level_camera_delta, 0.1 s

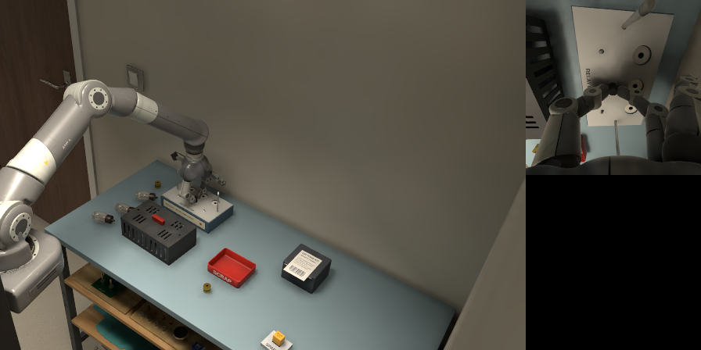R -132 1194 1507, 3 100 4, 59 -5 80, 12, tips 0 -19 174, 30 113 167, 0 16 176, -30 117 163. Base. Camera 1272, 5 58 81, 100 -9 0

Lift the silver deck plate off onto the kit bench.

R500483500500500500488t500517493i500497502m500474488r500492506 B500500500
